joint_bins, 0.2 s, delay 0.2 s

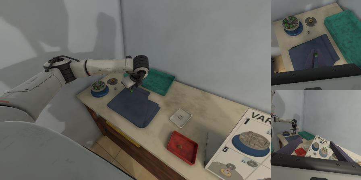R joints 166 28 77 133 -130 -112 2, 207 -379 349, 84 53 -13, 53 -85 2, 128. L joints 78 39 -82 102 -125 104 124, 529 261 115, 29 39 -88, 89 -44 11, 13. Torso joints 355. Base. Head 26 44. Camera 144 36 528, 65 31 -69, 44 -90 0

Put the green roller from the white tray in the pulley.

128 128 128 128 128 128 128 255 127 140 137 113 134 132 142 15 128 128 128 128 128 128
